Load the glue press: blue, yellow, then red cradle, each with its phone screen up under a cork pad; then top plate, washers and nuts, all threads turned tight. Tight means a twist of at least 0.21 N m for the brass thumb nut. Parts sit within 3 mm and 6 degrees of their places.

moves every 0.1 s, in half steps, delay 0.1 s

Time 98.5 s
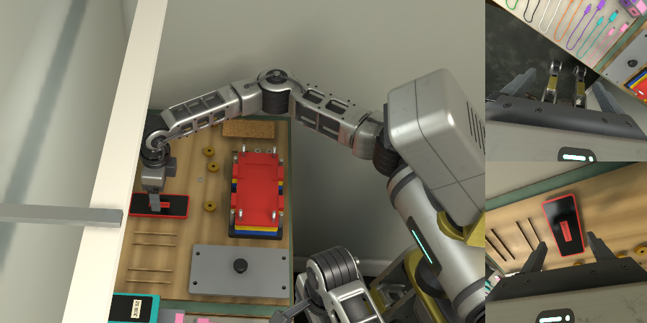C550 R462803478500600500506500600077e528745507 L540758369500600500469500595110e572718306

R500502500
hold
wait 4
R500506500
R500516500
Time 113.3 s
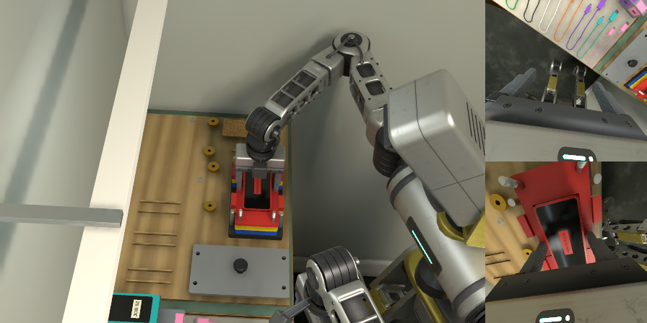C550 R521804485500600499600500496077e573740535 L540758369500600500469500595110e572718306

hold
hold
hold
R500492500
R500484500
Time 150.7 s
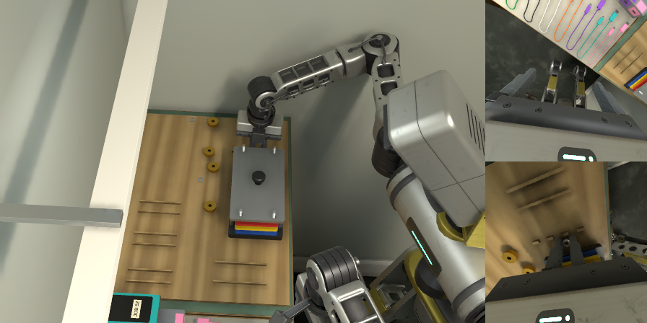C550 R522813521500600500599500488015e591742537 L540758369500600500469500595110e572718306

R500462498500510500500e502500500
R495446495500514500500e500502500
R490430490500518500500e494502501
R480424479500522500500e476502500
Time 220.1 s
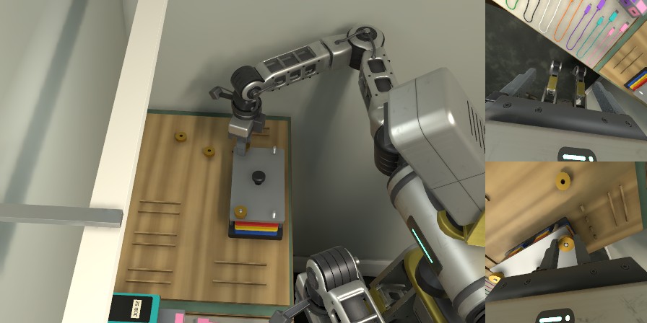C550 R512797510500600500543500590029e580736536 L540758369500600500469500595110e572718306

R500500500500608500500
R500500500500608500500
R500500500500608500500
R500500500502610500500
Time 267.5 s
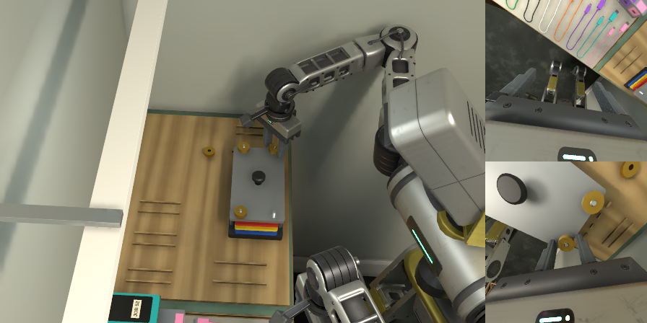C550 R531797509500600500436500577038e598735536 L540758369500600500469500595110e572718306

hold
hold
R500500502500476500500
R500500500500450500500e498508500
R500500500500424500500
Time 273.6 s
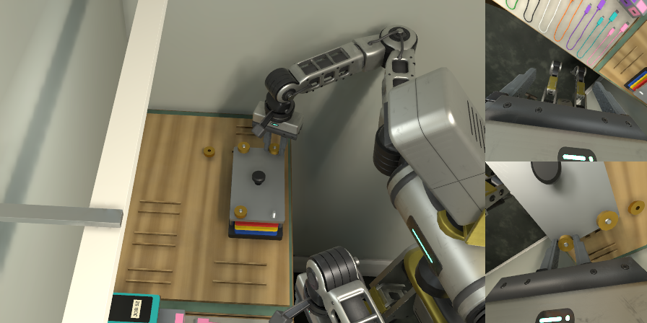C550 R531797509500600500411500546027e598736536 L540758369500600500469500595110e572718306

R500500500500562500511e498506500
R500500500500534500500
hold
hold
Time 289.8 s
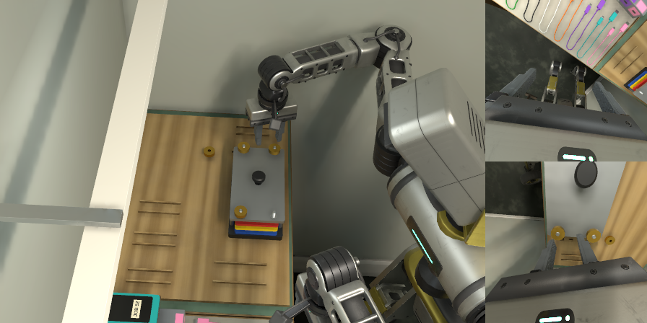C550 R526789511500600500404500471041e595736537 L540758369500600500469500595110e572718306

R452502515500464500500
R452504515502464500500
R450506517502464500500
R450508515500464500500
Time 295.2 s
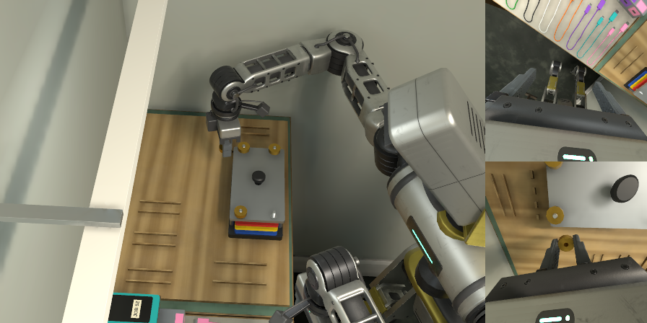C550 R502792504500600500524500403027e567739534 L540758369500600500469500595110e572718306

R543480433500466498500
R542482431500466498500
R542484429500464500500
R542484431500464500500
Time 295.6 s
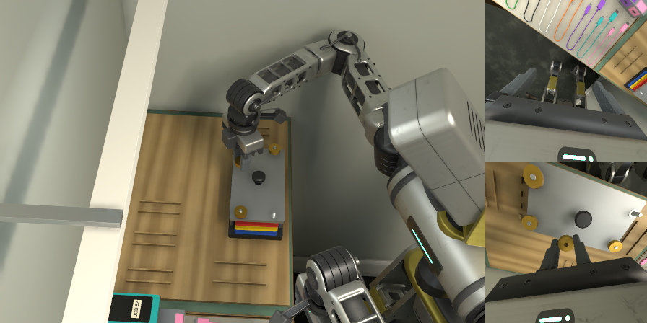C550 R512788489500600500549500413027e568738534 L540758369500600500469500595110e572718306

R542486431498466498500
R540486432498466498500
R542488431500466498500
R541490434500468500500
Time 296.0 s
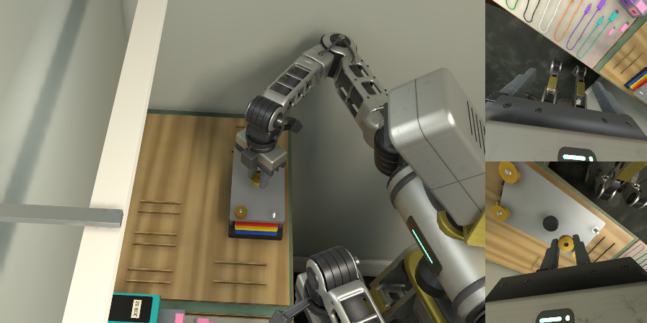C550 R521785473500600500571500429027e563739533 L540758369500600500469500595110e572718306

R536494443500472500500e460498483 Le500500500
R528496454500478500500
R517500469498484500500
R511506482498486498500
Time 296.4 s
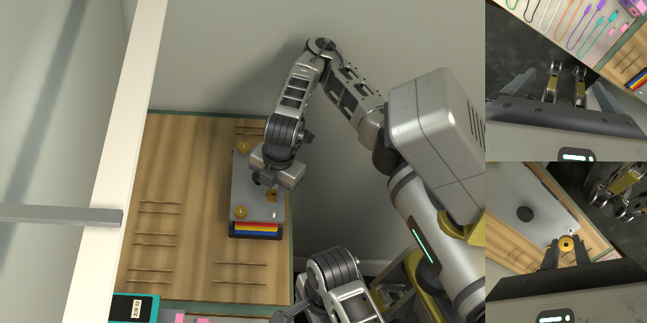C550 R528783462499600501583501445027e554739529 L540758369500600500469500595110e572718306

R505506493500474498500
R502502498500454500500
R500500500500426500500
R500500500500404500500
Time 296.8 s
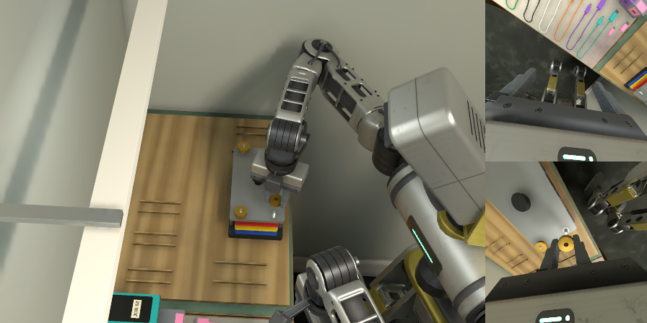C550 R529784460500600500596500470027e552740528 L540758369500600500469500595110e572718306

R498500500500396500500
R498498500500394500500
R500498500500394500500
R500500500500394498500
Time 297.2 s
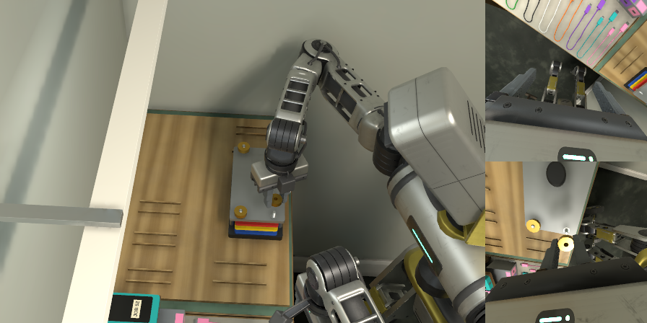C550 R529784460500600500588500547027e552740528 L540758369500600500469500595110e572718306

R500500500500392498500
R500500500500392500500
R500500500500394500500e500496502
R500500500500394500500
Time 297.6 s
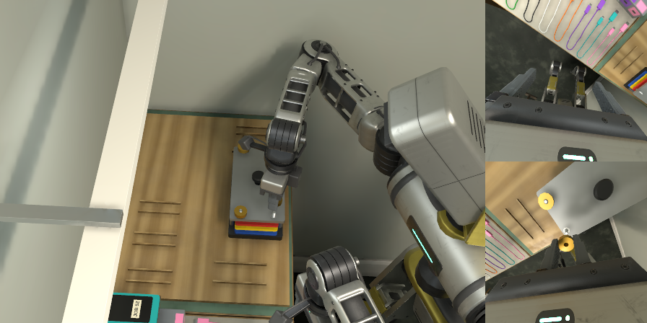C550 R529784460500600500525500597027e552741528 L540758369500600500469500595110e572718306

R500500500500394500500
R500500500500396500500
R500500500500416500500
R500500500500440500500
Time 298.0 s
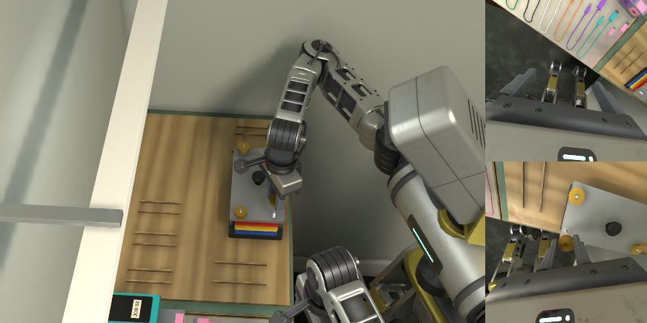C550 R529784460500600500450500587027e552740528 L540758369500600500469500595110e572717306

R500500500500468500500
R500500500500490500500
R500500500500498500500
hold
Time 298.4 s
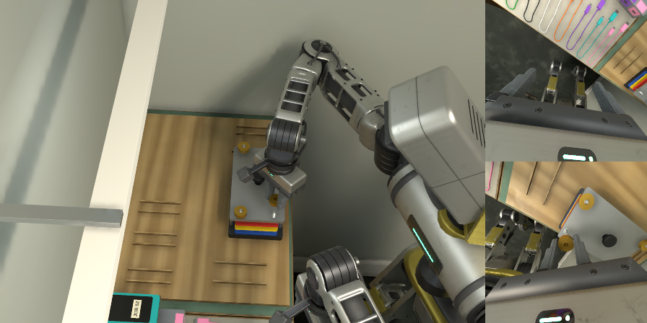C550 R529784460500600500433500574027e552740528 L540758369500600500469500595110e572717306

hold
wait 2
R500508500
R502520502
R502532502
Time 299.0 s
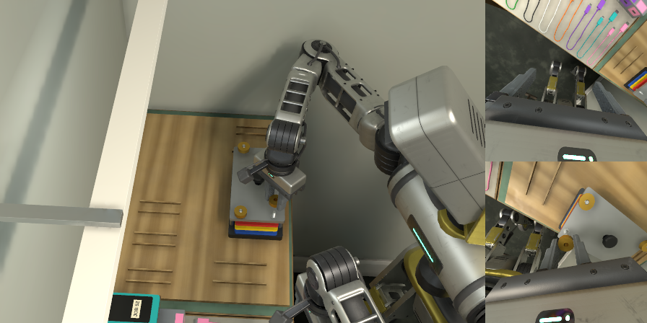C550 R529786460500600500433500574027e552740528 L540758369500600500469500595110e572717306

R500536500
R500528500
R500516500
R500512500
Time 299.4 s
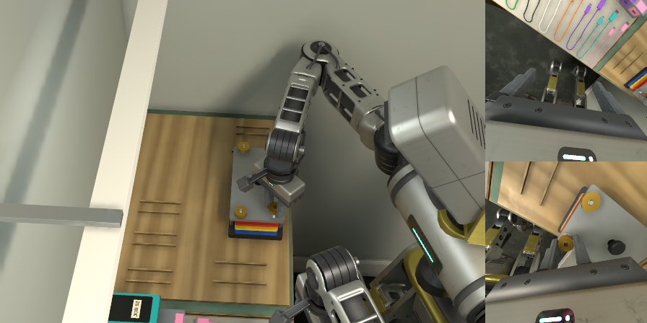C550 R530792460500600500433500574027e553741528 L540758369500600500469500595110e572717306

R500514500
R500514500
R500514500
hold
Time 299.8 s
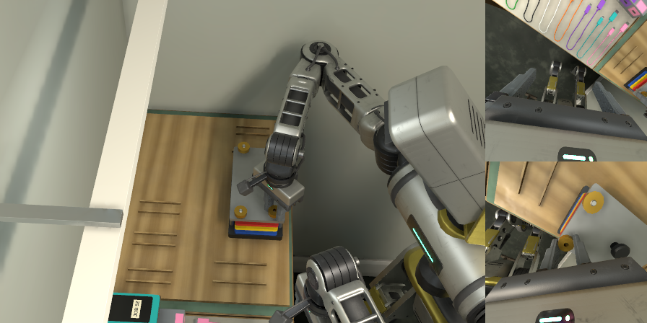C550 R529796460500600500433500574027e553742528 L540758369500600500469500595110e572717306

R500502500500502500500
R500500500500520500500
R500500500500546500500
R500500500500572500500
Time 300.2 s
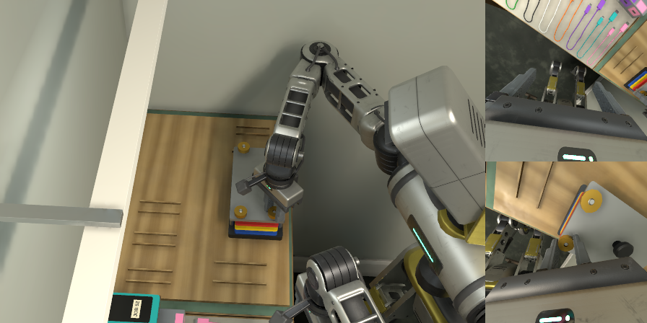C550 R529796460500600500442500581027e553742528 L540758369500600500469500595110e572717306

R500500500500590500500
R500500500500600500500
R500500500500602500500
R500500500500602500500
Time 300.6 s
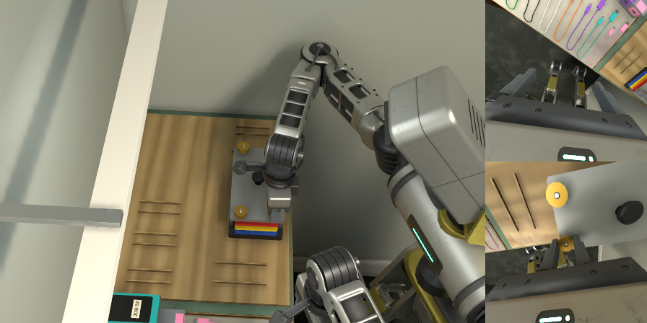C550 R529796460500600500507500600027e553742528 L540758369500600500469500595110e572717306

R500500500500602500500
R500500500500602500500
R500500500500602500500
R500500500500602500500
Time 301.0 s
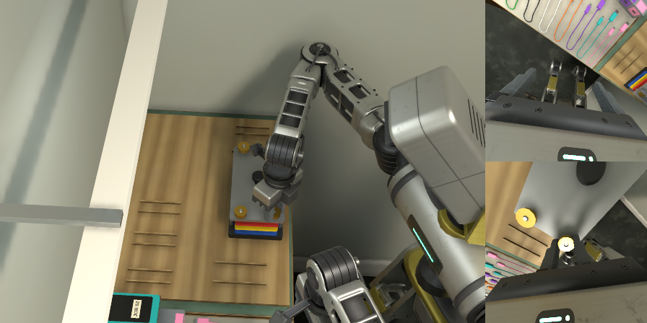C550 R529796460500600500575500566027e553743528 L540758369500600500469500595110e572717306

R500500500500602500500
R500500500500602500500
R500500500502602500500
R500500500502602500500
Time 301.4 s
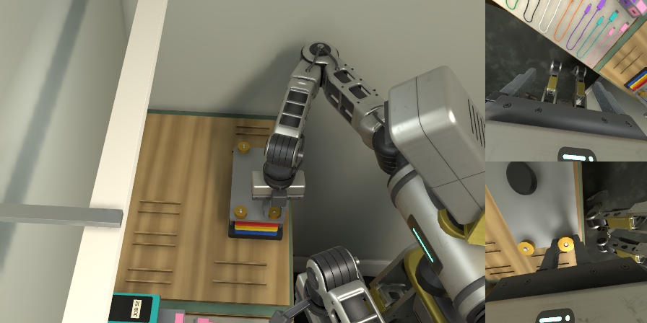C550 R529796460500600500600500494027e554743529 L540758369500600500469500595110e572717306

R500500500500602500500
R500500500500602500500e498494500
R500500500502602500500
R500500500502602500500
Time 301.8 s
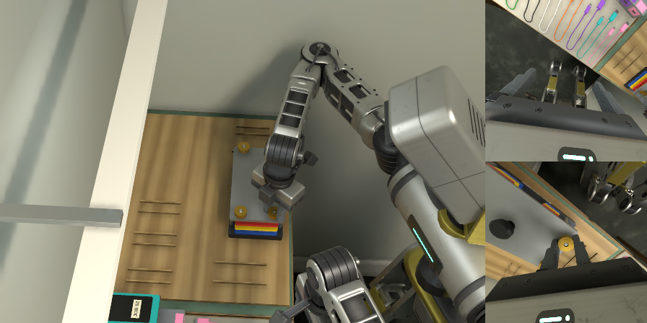C550 R530796460500600500567500426027e553742529 L540758369500600500469500595110e572717306

R500500500502602500500
R500500500502602500500
R500500500502602500500
R500500500502602500500
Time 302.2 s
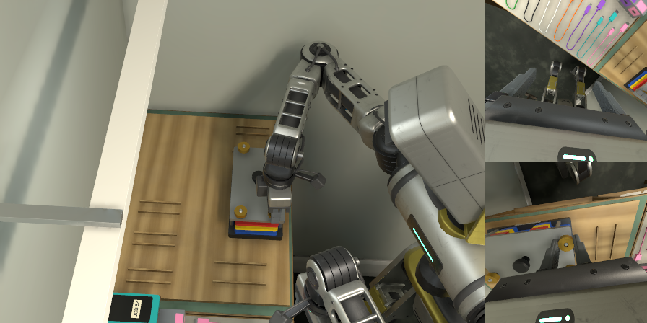C550 R530796460500600500495500400027e553742529 L540758369500600500469500595110e572717306

R500500502502602500500
R500500502502602500500
R500500500502602500500
R500500500502602500500
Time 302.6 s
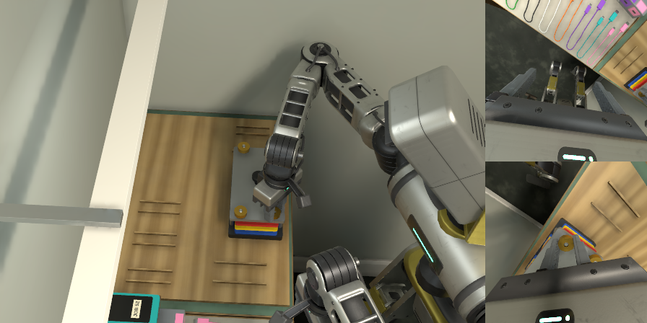C550 R530797460500600499426500432027e554743529 L540758369500600500469500595110e572717306

R500500500502598500500
R500500502502580500500
R500500502500558500511
R500500502500532500500
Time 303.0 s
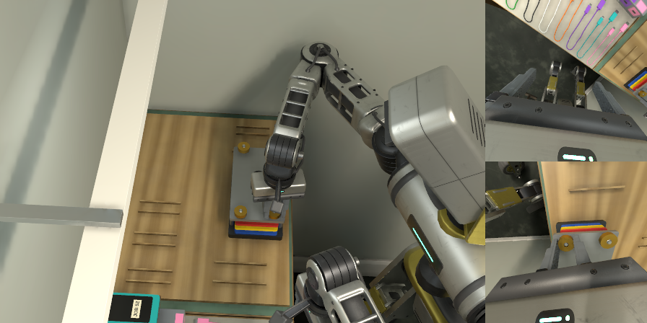C550 R529797460500600499400500492027e554743529 L540758369500600500469500595110e572717306

hold
hold
hold
hold
R500500500502476500500
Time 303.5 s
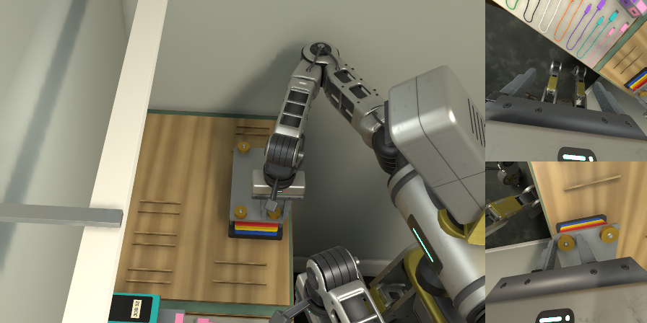C550 R530797460500600499400500501038e554743529 L540758369500600500469500595110e572717306

R500500500500450500500
R500500500500424500500
R500500500500404500500
R500500498500394500500
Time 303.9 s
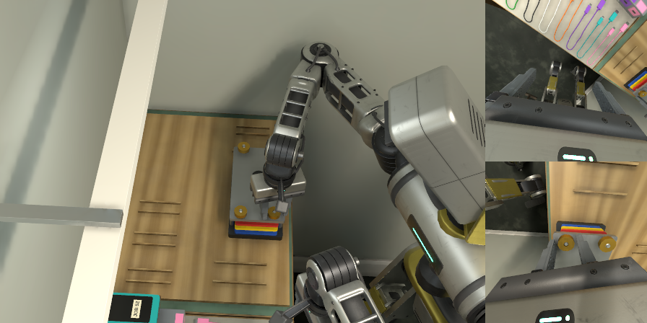C550 R530797460500600500406500466038e554743529 L540758369500600500469500595110e572717306

R500500500500392500500
R500500500500392500500
R500500500500392500500
R500500500500392500500
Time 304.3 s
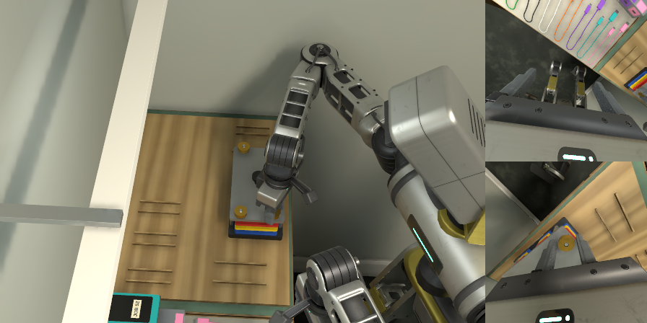C550 R530797460500600500460500408038e554743528 L540758369500600500469500595110e572717306

R500500500500392500500
R500498500500392500500
R500498500500392500500
R500500500500392500500
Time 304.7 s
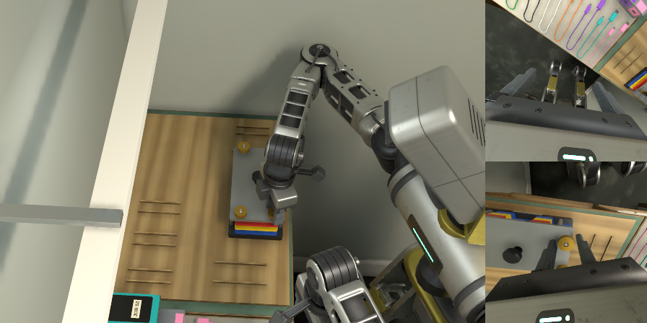C550 R529796460500600500540500408038e553743528 L540758369500600500469500595110e572717306

R500502500500392500500
R500500500500392498500
R500500500500392498500
R500500500500394500500
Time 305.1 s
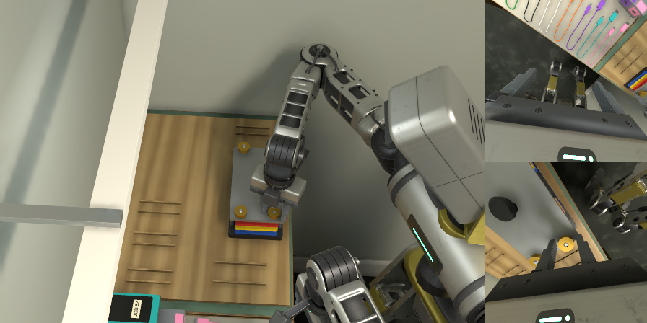C550 R530796460500600500595500468038e553744528 L540758369500600500469500595110e572717306

R500500500500394500500
R500500500500392500500e498494500
R500500500500392500500
R500500500500392500500
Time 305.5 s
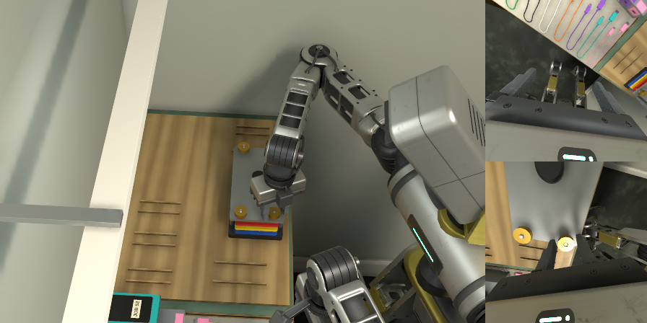C550 R530797460500600500588500547038e553743528 L540758369500600500469500595110e572717306

R500500500500392500500
R500500500500392500500
R500500500500392498500
R500500500500392498500
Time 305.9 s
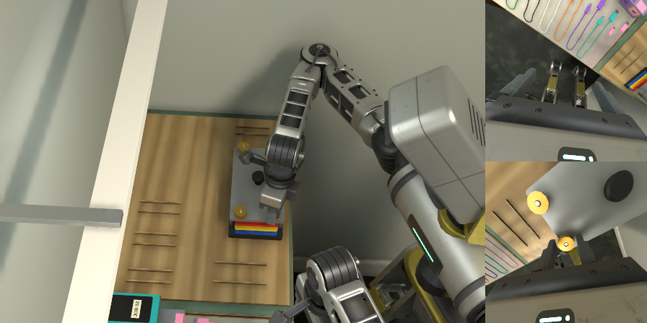C550 R530796460499600500525500597038e553743528 L540758369500600500469500595110e572717306

R500500500500392500500
R500500500500392500500
R500500500500396500500
R500500500500416500500
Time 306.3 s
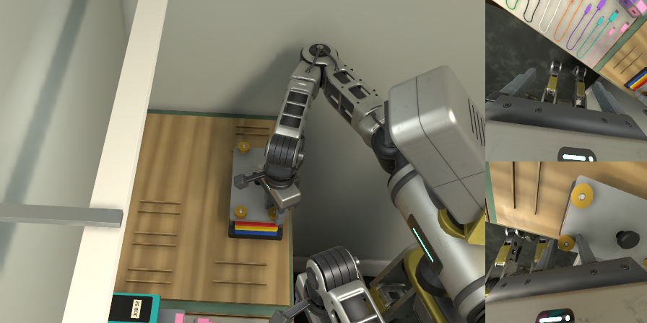C550 R530796460500600500446500584038e553743528 L540758369500600500469500595110e572717306

R500500500500444500462
R500500502500490500500
R500500500500536500500
R500500500500574500500
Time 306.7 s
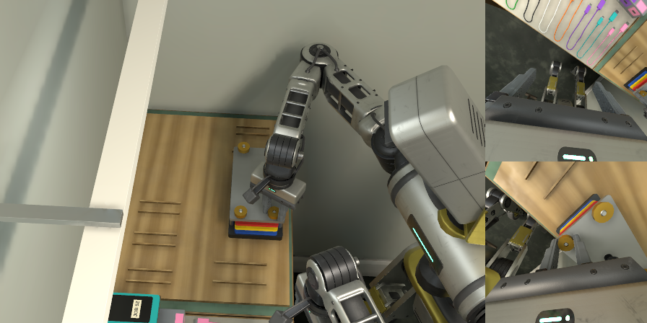C550 R529796460500600500417500556028e554743529 L540758369500600500469500595110e572717306

R500500500500598500500
R500500500500606500500
R500500500500608500500
R500500500502608500500e496494501
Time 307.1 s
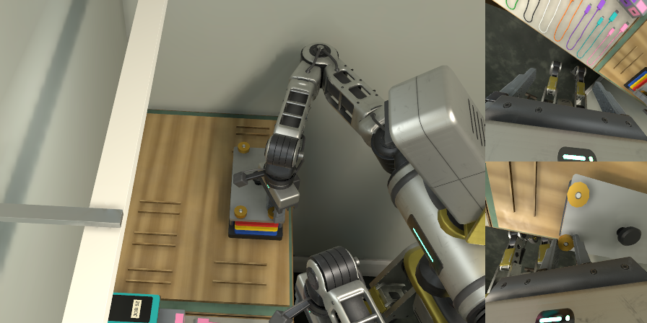C550 R530796460500600500470500595027e554744529 L540758369500600500469500595110e572717306

R498500500502608500500
R498500500500610500500
R498500502500610500500
R500500502502608500500
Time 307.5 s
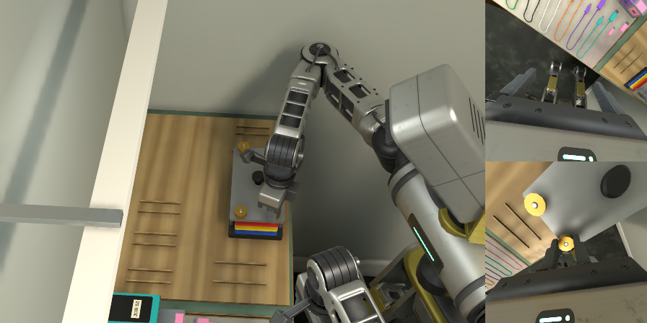C550 R530797460500600499550500586027e554743529 L540758369500600500469500595110e572717306

R500500502502608500500
R500500502502608500500
R500500502502608500500
R500500502502608500500
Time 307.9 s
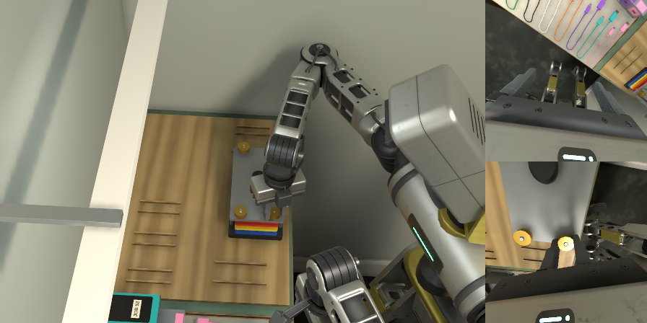C550 R529797460500600500598500522027e553743528 L540758369500600500469500595110e572717306

R500500502502608500500
R500500502502608500500
R500500502502610500500
R500500502502610500500
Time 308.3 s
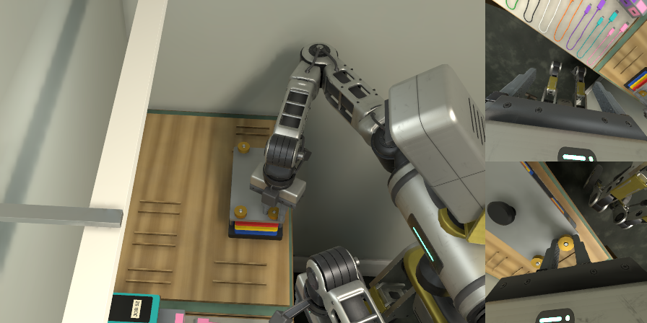C550 R529797460500600500582500443027e554743528 L540758369500600500469500595110e572717306

R500500502502608500500
R502500502502608500500
R502500502502608500500
R502500502500608500500
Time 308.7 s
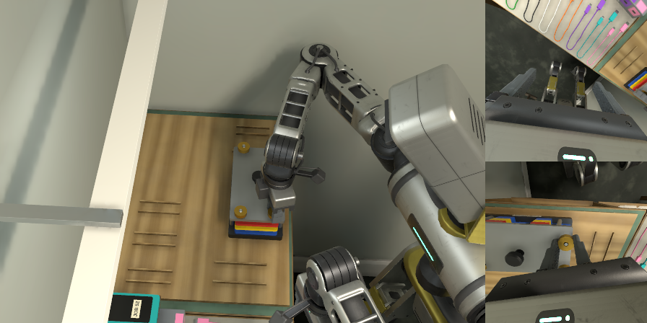C550 R529797460500600500513500401027e554744528 L540758369500600500469500595110e572717306

R502500500500608500500
R502500500502608500500
R502500500500608500500e496496499
R502500500500608500500
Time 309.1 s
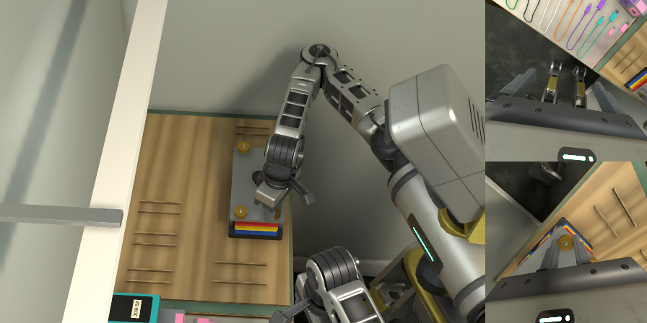C550 R529797460500600500436500423027e554744528 L540758369500600500469500595110e572717306

R500500500500604500500
R500500500500586500500
R500500500500562500511
R500500500500534500500
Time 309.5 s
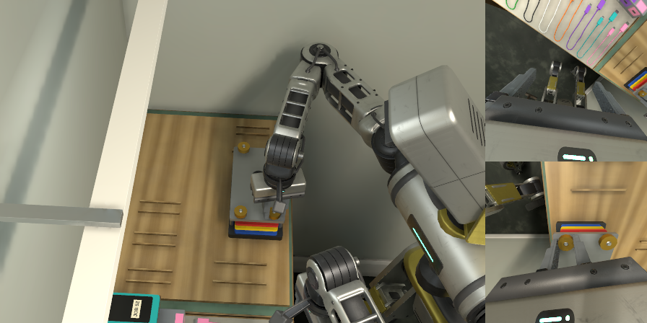C550 R529797460500600500401500488027e554743529 L540758369500600500469500595110e572717306

hold
hold
hold
hold
R500500500500476500500
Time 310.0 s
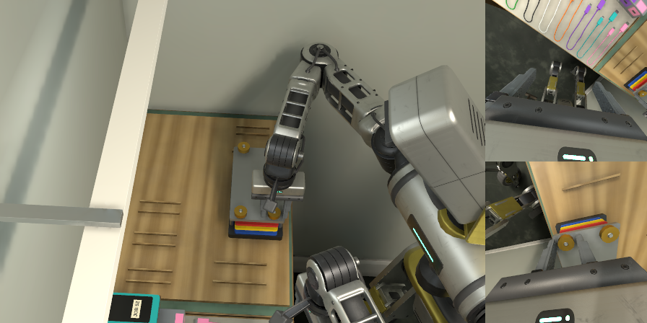C550 R529797460500600500400500503038e554743529 L540758369500600500469500595110e572717306

R500500500500450500500
R500500500500424500500
R500500500500402500500
R500500500500394500500
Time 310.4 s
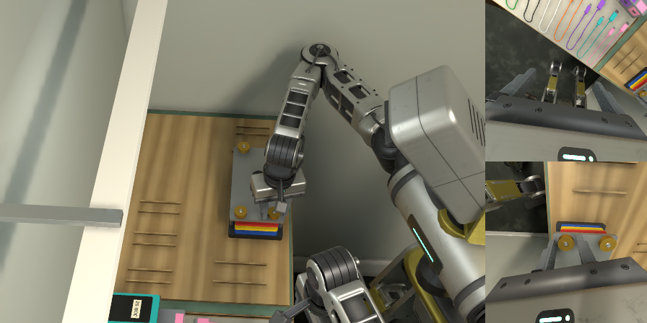C550 R529797460500600500405500468038e554743529 L540758369500600500469500595110e572717306

R500500500500392498500
R500500500500392500500
R500500500500392500500
R500500500500392500500
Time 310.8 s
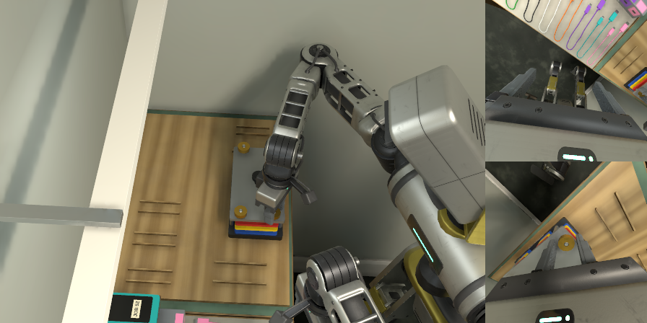C550 R529797460500600500459500409038e554744529 L540758369500600500469500595110e572717306

R500500500500392500500
R500500500500392500500
R500500500500390500500e498494500
R500500500500390500500
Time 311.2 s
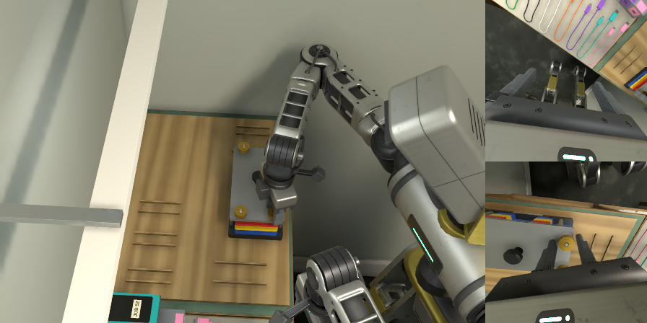C550 R529797460500600500539500408038e553744528 L540758369500600500469500595110e572717306

R500500500500392500500
R500500500500392498500
R500500500500392498500
R500500500500392500500
